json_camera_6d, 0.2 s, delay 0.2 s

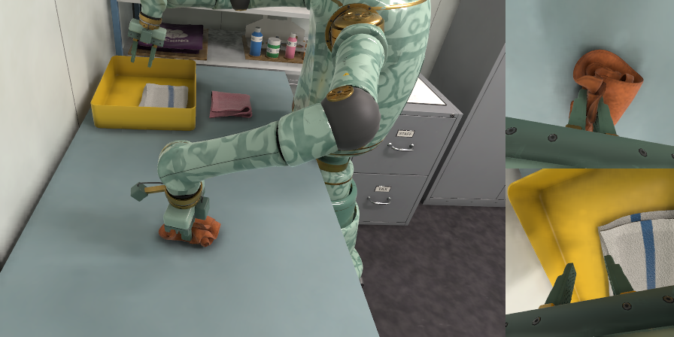R -370 -360 1267, -35 78 52, 93 22 29, 44. L -138 134 811, -7 67 74, 20 -71 67, 10. Base. Camera 1431, 11 -79 -60
{"right": {"position": [-0.370, -0.360, 1.267], "rotation": [-0.118, -0.585, 0.803, 0.931, 0.216, 0.294], "gripper": 0.044}, "left": {"position": [-0.138, 0.134, 0.811], "rotation": [-0.977, -0.192, 0.088, 0.201, -0.713, 0.672], "gripper": 0.010}, "base": [0.000, 0.000, 0.000]}

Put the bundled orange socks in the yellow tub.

{"right": {"position": [-0.371, -0.360, 1.267], "rotation": [-0.117, -0.584, 0.803, 0.931, 0.216, 0.294], "gripper": 0.044}, "left": {"position": [-0.123, 0.055, 0.804], "rotation": [-0.977, -0.196, 0.081, 0.193, -0.662, 0.724], "gripper": 0.006}, "base": [0.000, 0.000, 0.000]}
